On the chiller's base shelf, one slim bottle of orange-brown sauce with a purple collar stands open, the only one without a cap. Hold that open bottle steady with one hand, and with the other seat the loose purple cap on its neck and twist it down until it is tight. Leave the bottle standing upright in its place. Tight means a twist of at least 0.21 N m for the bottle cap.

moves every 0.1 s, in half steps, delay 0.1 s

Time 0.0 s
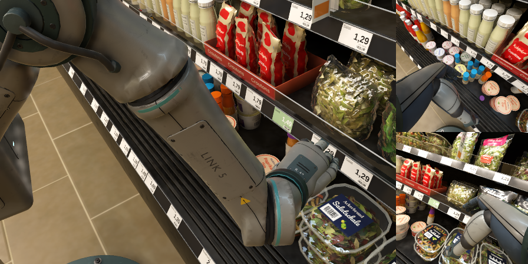C540 R521627366502584554574462556093t515490622i521603619m504605623r487605619l472601598e462524324 L441619482548581466505459409093t515510622i521397619m504395623r487394619l472398598e334588482

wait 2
Li501500500r500508502l500502501
Li502500500m501500500r500536501l501519507
Lm502500500r501558485l504543503
Lr503561465l509561482
Li501500500r504540462l509549468
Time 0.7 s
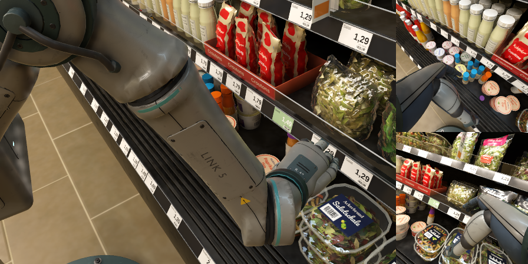C540 R521627366502584554574462556093t515490622i521603619m504605623r487605619l472601598e462524324 L441619482548581466505459409093t515510622i523397619m505395623r487441615l474428605e334588482

Lr503517471
Ll503508483
Rt500501500i500499500m500499500r500499500l500499500
R496500511503506503500t500505500i500496501m500495500r500495500l500497502
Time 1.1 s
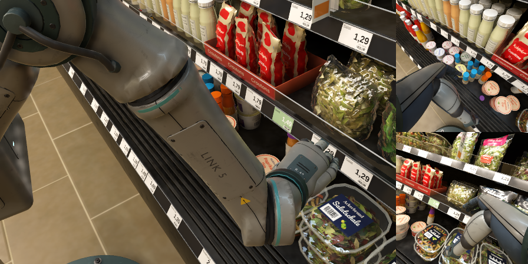C540 R521627366502584554574462556093t515490622i521603619m504605623r487605619l472601598e462524324 L441619482548581466505459409093t515510622i524397619m506395623r491468580l481467573e334588482

R489500527508514507500 Lr500501498l501500499
R482500541510522510500t500505500m500495500r500496500 Ll501500499
R478502550513528512500t500504500m500496500r500496500l500498501 Lr500500499
R477502554515530513500l500498501
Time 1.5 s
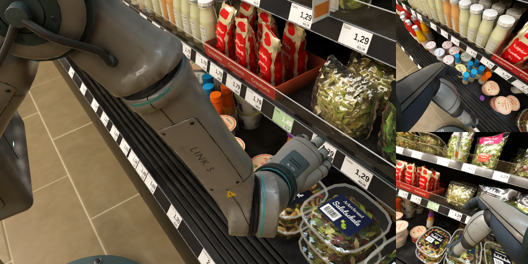C540 R518627373504581559582463544089t515496622i521600620m504600623r488600620l472599600e460523327 L441619482548581466505459409093t515510622i524397619m506395623r491469579l482468571e334588482

R477502554516532515500t500501500i500503499m500499500
R477502554515532513500t500510501i500498501m500497500
R477502554515530513500t500501500i500499501m500499500
R477502554515530513500t500499500
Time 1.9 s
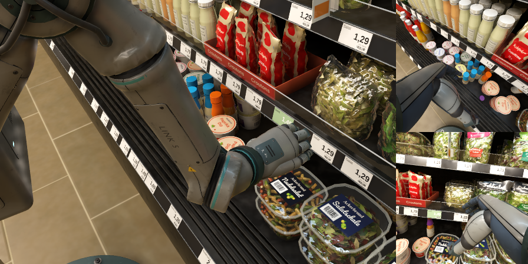C540 R513627385511574566593469519082t515501623i521600620m504597623r488597620l472597601e458522336 L441619482548581466505459409093t515510622i524397619m506395623r491468578l482468571e334588483

R477502554515530513500i500497501
R477502554516532515500
R477500554515532513500
R477502554513530514500
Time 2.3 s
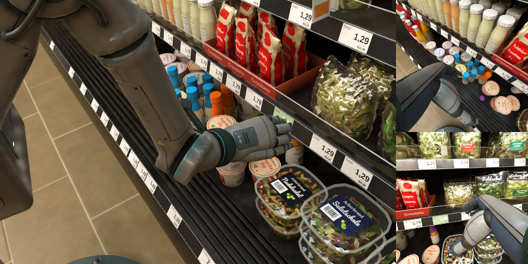C540 R509627396519568571597477496083t515499622i521597621m504597623r488597620l472597601e456522344 L441619482548581466505459409093t515510622i524397619m506395623r491468578l482468571e334588483

R477502554513530514500
R477502554515530513500
R477502554515530513500
R480500549513528514500
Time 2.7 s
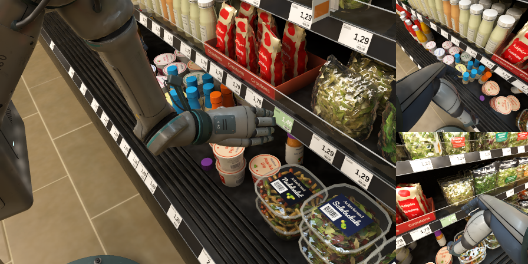C540 R504627410530562573595490469083t515498622i521596621m504597623r488597620l472597601e452524355 L441619482548581466505459409093t515510622i524397619m506395623r491468578l482468571e334588483

R483500543513526512500
R488500529508516509500e490506521
R494500511503506503500e492502512
hold
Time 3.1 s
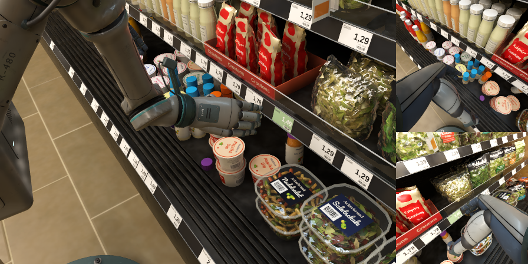C540 R501627417536559572589500455083t515498622i521596621m504597623r488597620l472597601e450525359 L441619482548581466505459409093t515510622i524397619m506395623r491468578l482468571e334588482

hold
hold
R500504500 L500504500
R500512500e500512500 L500512500e500512500
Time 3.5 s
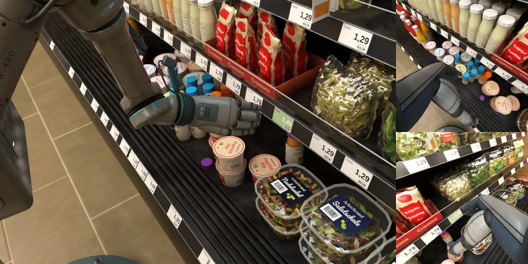C540 R501627417537559572589500455083t515498622i521596621m504597623r488597620l472597601e450525359 L441619482548581466505459409093t515510622i524397619m506395623r491468578l482468571e334588482

R500524500e500524498 L500522500e500526500
R500534500e500534498 L500532500e500536500
R502540500e502542502 L500542500e500540500
R502552500e504548507 L500552500e498542498
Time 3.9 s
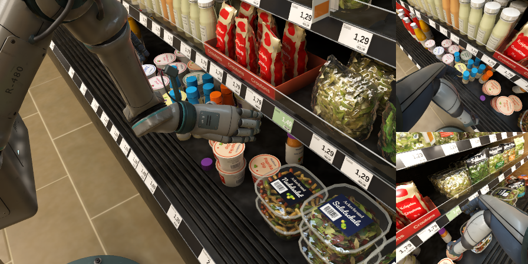C540 R501635417537559572589500455083t515498622i521596621m504597623r488597620l472597601e450533359 L441627482548581466505459409093t515510622i524397619m506395623r491468578l482468571e333595482

R500548502e503546505 L500546500e498540500
R498538502e500540500 L500540500e500540500
R500538500e500538498 L500540500e500540500
R500540498e500540500 L500540500e500540500
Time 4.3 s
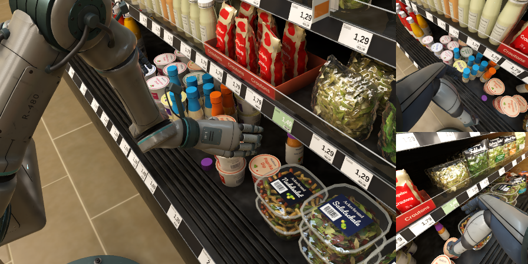C540 R501643417537559572589500455083t515498622i521596621m504597623r488597620l472597601e450540360 L441635482548581466505459409093t515510622i524397619m506395623r491468578l482468571e333602482

R500538500e500538500 L500538500e500538500
R500536500e500538498 L500536500e500538500
R500538500e500540500 L500538500e500540500
R500540500e500540502 L500540500e500538500
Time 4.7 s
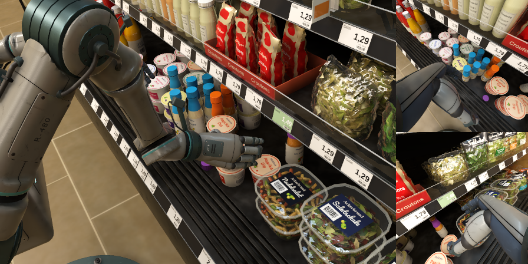C540 R501653417537559572589500455083t515498622i521596621m504597623r488597620l472597601e450551360 L441645482548581466505459409093t515510622i524397619m506395623r491468578l482468571e333612482

R500540500e500540500 L500540500e500538500
R500538500e500540498 L500540500e500540500
R500538500e498540498 L500538500e500542500
R500540500e498540500 L500540500e500542500
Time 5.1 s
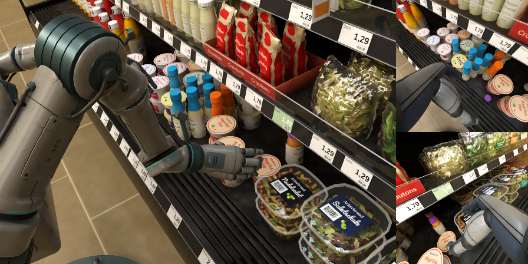C540 R501662417537559572589500455083t515498622i521596621m504597623r488597620l472597601e450559360 L441654482548581466505459409093t515510622i524397619m506395623r491468578l482468571e333621482

R500542500e500542502 L500542500e500542500
R500540500e500540500 L500538500e500538500
R500538500e500540500 L500538500e500538500
R500536500e500536498 L500536500e500538502
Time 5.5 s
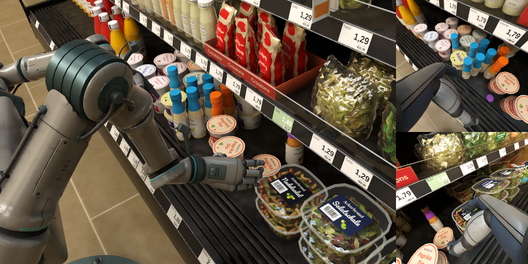C540 R501671417537559572589500455083t515498622i521596621m504597623r488597620l472597601e450568360 L441662482548581466505459409093t515510622i524397619m506395623r491468578l482468571e333630482

R500528500e496532493 L500528500e502538502
R500514500e496518493 L500516500e502524502
hold
hold
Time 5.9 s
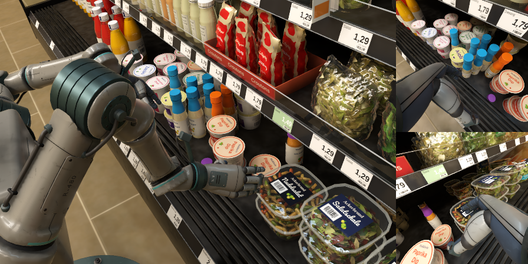C540 R501674417537559572589500455083t515498622i521596621m504597623r488597620l472597601e450573358 L441666482548581466505459409093t515510622i524397619m506395623r491468578l482468571e334635482

hold
hold
hold
Re512506491
Re541516465
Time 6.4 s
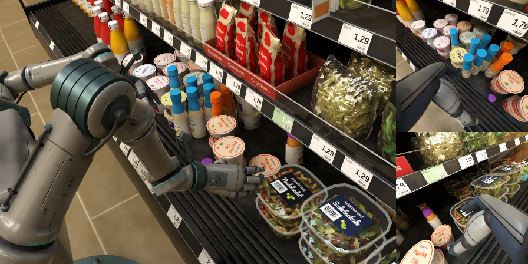C540 R501675417537559572589500455083t515498622i521596621m504597623r488597620l472597601e451573358 L441666482548581466505459409093t515510622i524397619m506395623r491468578l482468571e334635482

Re564528443
R500500500e570538436
Re566546435
Re562554436
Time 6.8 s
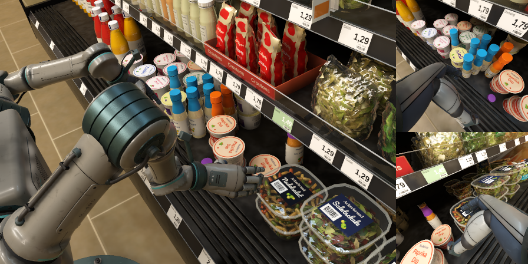C540 R501675417537559572589500454083t515498622i521596621m504597623r488597620l472597601e465580345 L441666482548581466505459409093t515510622i524397619m506395623r491468578l482468571e334635482

R500500500502500500500e556560437
Re547564441
Re541570442
Re533572446
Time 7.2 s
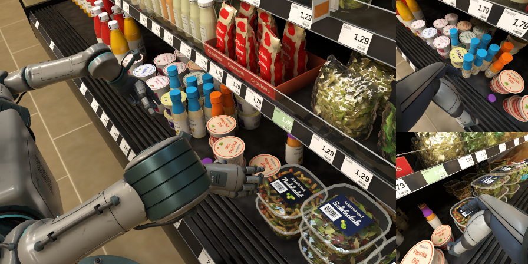C540 R500675417537559572589500454083t515498622i521596621m504597623r488597620l472597601e473590334 L441667482548581466505459409093t515510622i524397619m506395623r491468578l482468571e333635482

Re528576449
R502500500e519566457
Re508536480
hold
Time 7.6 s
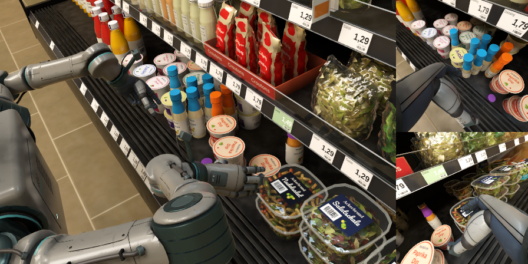C540 R501675417537559572589500454083t515498622i521596621m504597623r488597620l472597601e480607323 L441666482548581466505459409093t515510622i524397619m506395623r491468578l482468571e334635482

L500500500
hold
Rt500498500i500502500m500502500r500502500l500501500
R506500511500500498500
R520500526499500496500m500502500
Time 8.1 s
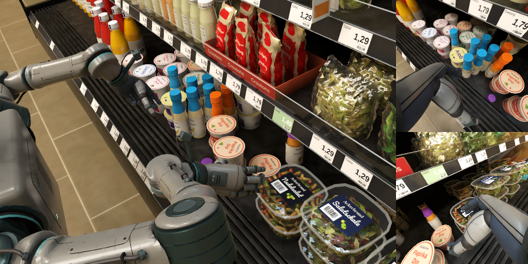C540 R501675417537559572589500455084t515498622i521597621m504597623r488598620l472597601e480607323 L441666482548581466505459409093t515510622i524397619m506395623r491468578l482468571e334635482

R534502546496500493500
R548502561496498491500
R557504574498498490500
R559504575498498490500e496530558
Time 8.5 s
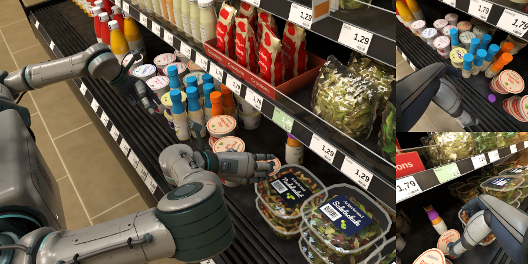C540 R511675431540558571589493455086t515497622i521598621m504599623r487599620l471598601e480610334 L441666482548581466505459409093t515510622i524397619m506395623r491468578l482468571e334635483

R559506577497500488500e493536561
R559510573497500488500
R556516570498498492500
R555522564501498494500
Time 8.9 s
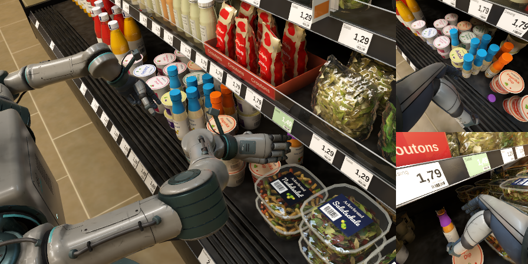C540 R524677447543556570589486456086t515497622i521598621m504599623r488599620l471598601e477618348 L441666482548581466505459409093t515510622i524397619m506395623r491468578l482468571e334635483

R548526551503500495500
R536526535504500499500
R521518520504500499500
hold
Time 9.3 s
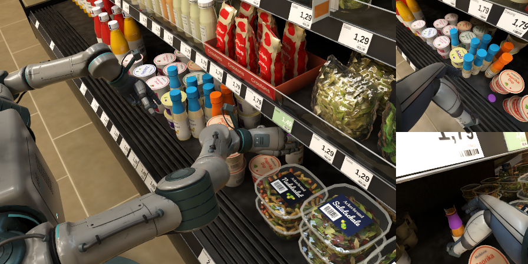C540 R532682455544554571589485456086t515497622i521598621m504599623r488599620l471598601e474625355 L441666482548581466505459409093t515510622i524397619m506395623r491468578l482468571e334635483

R502500502
hold
hold
R505508505500500502500
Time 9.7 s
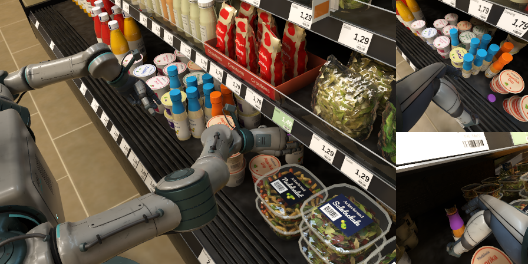C540 R533682456545554572589485456086t515497622i521598621m504599623r488599620l471598601e474627356 L441666482548581466505459409093t515510622i524397619m506395623r491468578l482468571e334635482

R517520513503500503500
R526528517505500505500t500502500i500498500m500499500
R528530515508502507500t500508501i500496501m500498500r500497500l501497501
R524532509508502509500t500503500i500497501m500496500r500496500
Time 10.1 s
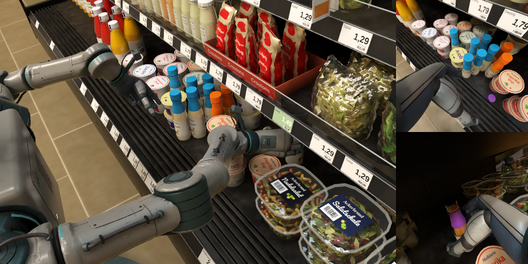C540 R537687459543553573589490455083t515499623i521596621m504598623r488599620l472597601e471633360 L441666482548581466505459409093t515510622i524397619m506395623r491468578l482468571e334635482

R523530503506500511500t500500499i500495501m500499500r500495500l500497502
R521526502504500511500t500505500i500492501m500498500r500496500l500497501
R516522501504502509500t500502500i500498501m500496500l500501500
R510514500503502505500t501512500i500496501m500494500l500499501
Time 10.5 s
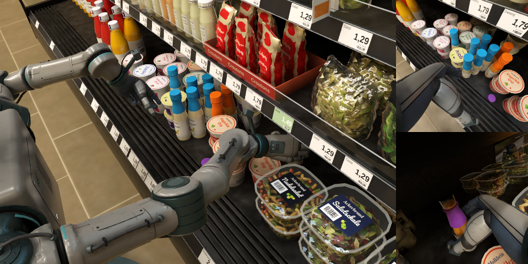C540 R542693460539553575589499454074t515503623i521589622m504595623r488593620l472593602e468638362 L441666482548581466505459409093t515510622i524397619m506395623r491468578l482468571e334635482

Rt500500499i500503500m500497500l500498501
Rl500498501
Rt499500500i500495500m500495500r500496500l500496501
Rt500502500i500495501l500496501
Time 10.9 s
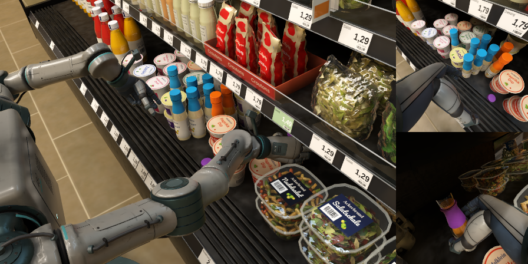C540 R542694460539553575589500454071t515505622i521591622m504592623r488593620l472592603e468639363 L441666482548581466505459409093t515510622i524397619m506395623r491468578l482468571e334635482

Ri500494500m500495500r500496500l500498501
Rt500503500i500495500m500495500r500496500l500502500
Rm500495500r500496500l500501500
Rt500502500i500495500m500495500r500496500l500498501
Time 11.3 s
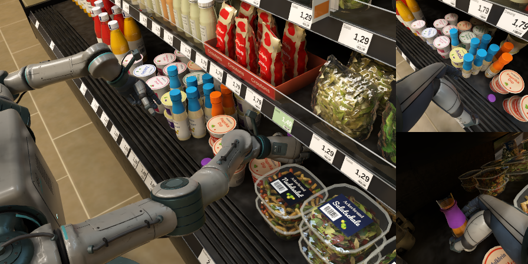C540 R542694459539553575589500454059t515509622i521583623m504584623r488587620l472591604e468639363 L441666482548581466505459409093t515510622i524397619m506395623r491468578l482468571e334635482

Rt500503500i500494500m500495500r500496500l500496501
Rt500503500m500495500r500496500l500496501
Rt500503500i500495500m500495500r500496500l500497501
Rt500503500i500495500m500495500r500496500l500501500
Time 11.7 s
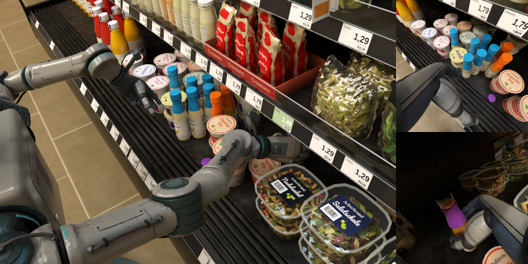C540 R542694459539553575589500454050t515512622i521577623m504578623r488582620l472586605e468639363 L441666482548581466505459409093t515510622i524397619m506395623r491468578l482468571e334635482

Rt500504500i500495500m500495500r500495500l501500500
Rt500504500i500495500m500499500r500495500l500497501
Rt500499500i500499500m500499500r500494500l500495501
Rt501513498i500493499m500496499r500491500l500485502
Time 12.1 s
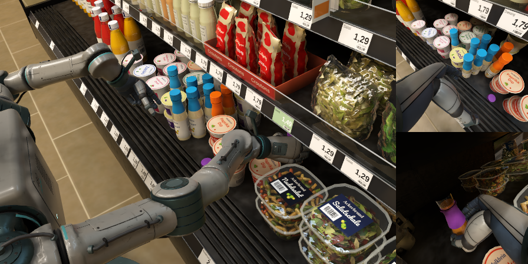C540 R542694459539553575589500454045t515514622i521573623m504576623r488576620l472584606e468639363 L441666482548581466505459409093t515510622i524397619m506395623r491468578l482468571e334635482

Rt502526493i499487497m500491497
Rt503535489i499482496m500489497
Ri499482496r500494499
R500498500t502533489i500480496m500487497r500493498l500497501
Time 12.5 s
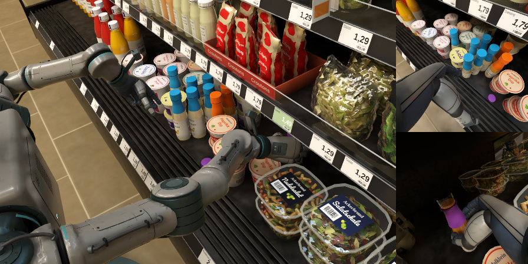C540 R542694460539553575589500454040t516518622i521572623m504574623r488570620l472571607e468639363 L441666482548581466505459409093t515510622i524397619m506395623r491468578l482468571e334635482

R502494500i500479495
R502490500
R500488500r501496499
R500490500
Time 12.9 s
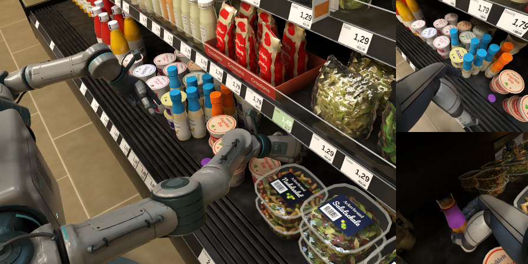C540 R542693460539553575589500454040t516517622i521571623m503573623r487568619l472569608e468638362 L441666482548581466505459409093t515510622i524397619m506395623r491468578l482468571e334635482

hold
hold
R498496498
R491492498500498500500
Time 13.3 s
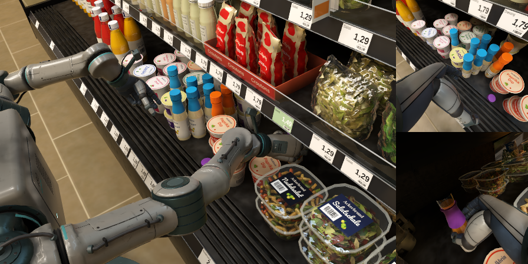C540 R542692459539553575589500454040t516517622i521571623m503573623r488569619l472569608e468637362 L441666482548581466505459409093t515510622i524397619m506395623r491468578l482468571e334635482

R485488495498496498500
R478482492497494497500
R475474489495494497500e522478469
R479468486496494501500e523474464
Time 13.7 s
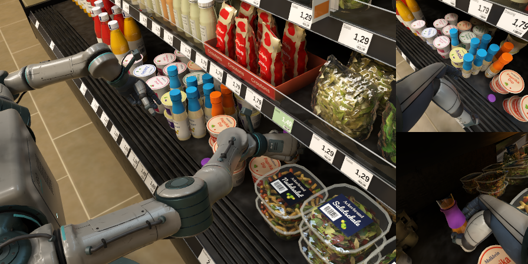C540 R538690458537554576590498457040t516517622i521571623m503573623r488569619l472569608e471634359 L441666482548581466505459409093t515510622i524397619m506395623r491468578l482468571e334635482

R487460486498494502500t503537487i499477495m501485496l500496500
R495456487
R497454484498498502500
R494458481t503539486i499476494m501484496l500497500
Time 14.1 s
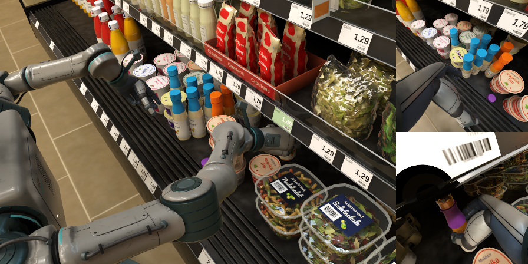C540 R536680455534556576592498460039t516517622i521571623m504573623r488568619l472565608e476626350 L441666482548581466505459409093t515510622i524397619m506395623r491468578l482468571e334635483

R491466475500500502500
R484478473
R477490470t503540485i500475494m500483495r500496499l500498500
R471496471
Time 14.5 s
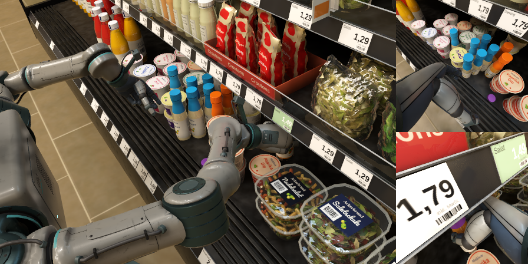C540 R533675450534556576592499460039t515517622i521570623m504573624r488568619l472563608e478622345 L441666482548581466505459409093t515510622i524397619m506395623r491468578l482468571e334635483

R469496472
R468498474
R470500474
R468500476t504542484i498475493m501482494l500499500
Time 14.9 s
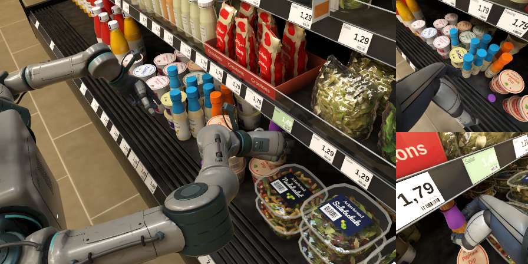C540 R525675443534556576592499460039t515517622i522569624m503572624r488568619l472562608e480617338 L441666482548581466505459409093t515510622i524397619m506395623r491468578l482468571e334636482

R466498477e504494479
R466498477
R466498475
R464496477
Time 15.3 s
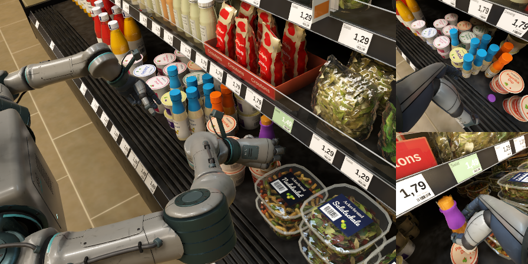C540 R518675437534556576592499460039t515516623i520569623m504572624r488567619l472561608e480615333 L441667482548581466505459409093t515510622i524397619m506395623r491468578l482468571e334635482

R464496475
R460496474
R457496472500498500500 L502502498t500494500i500505502m500506500
R453504471 L510512492505496503500t500488500i500510503m500512500
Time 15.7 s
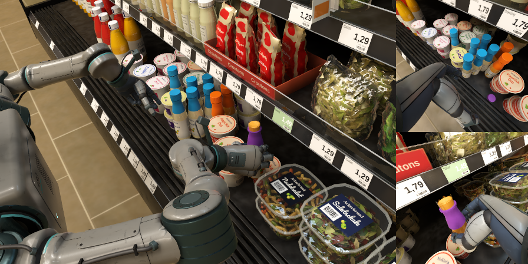C540 R509674431533556576592499460039t515516623i520569623m504572624r488567619l472561608e480612329 L442667482548581466505459409093t515509622i524398619m506396623r491468578l482468571e334635483

R451510470500498500500 L523524483510494510500t500488500m500512500
R448520468498496500500e501504485 L539540473516490515500t500489500i500510502m500512500
R451524470500496500500 L550550465518486519500t500488500i500512501m500512500
R453532471500496502500 L551556462521484520500t500496500i500502500m500501500r500500499
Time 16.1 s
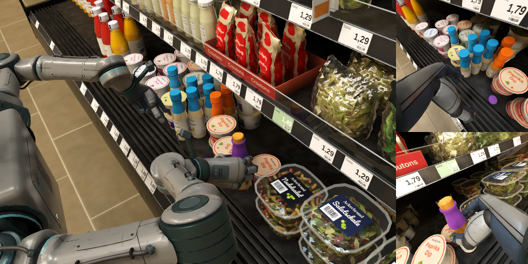C540 R498678425532556576593499462039t515516623i520569623m504572624r488567619l472561608e481612327 L449675477542588478515469406068t515494622i524411623m506412623r491468578l482468571e350619491

R453534471500496502500 L553556462523484520500t500501500i500504500m500503500
R455536471500496500500 L556558464523486520500t500501500i500503500m500503500
R455536473500496500500 L558560463523486520500t500498500e678472460
R458536476500496500500 L560566465520486518500t500496500e661502449
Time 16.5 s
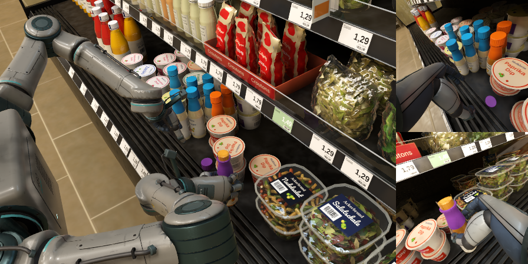C540 R488686419529556577594499465039t515516623i520569623m504572624r488567619l472561608e481614327 L461688470529596498529489405062t515492622i524416623m506416623r491468578l482468571e389603487

R463532479500496500500 L555568470518488517500t500495500i500504501m500503500e635524444
R477526487 L541556483510494510500t501484498i499509500m500509498r500501496l501500497
R491522494 L525540495505498503500t500499500i500501500m500501500r500501500l501500500
R498512498 L511522502t500493499i500503500m500503499r500501498l501500498
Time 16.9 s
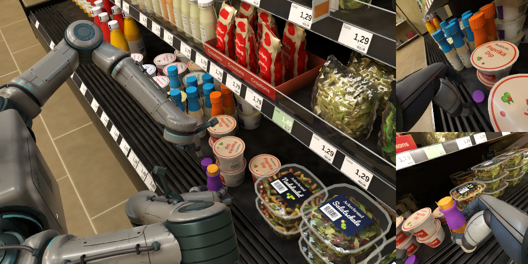C540 R483693416528556578594499467039t515516623i520569623m504572624r488567619l472561608e481617330 L470701466521597508536500407045t516482621i523422623m506422622r492469576l482468569e409608478

Lt499506501i500495500m501495501r500500502l500500502
Li500496500
Lt500505500
hold
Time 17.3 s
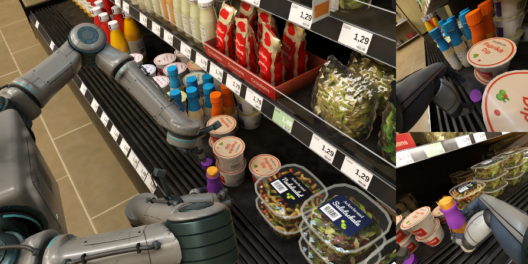C540 R482693415528556578594499467039t515516623i520569623m504572624r488567619l472561608e481618330 L470702466521597508536500407054t515487622i523417623m507418623r492469578l482468570e410609478

L502500500
hold
L500500500
R500502500
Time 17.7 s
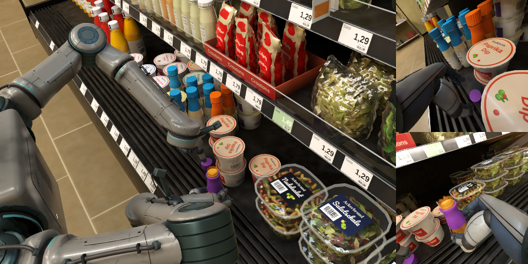C540 R482693415528556578594499467039t515516623i520569623m504572624r488567619l472561608e481618330 L471702466521597508536500407055t515487622i524417623m507417623r492469578l482468571e410609478

R500504500t503539487i500478495m501486496
Rt502534491i500483497m501489497r500502501l500505500
R500504502t500512498i500503500m500505499r500512501l499514500
Rt499490500i500520499m500516499r500521501l499529496
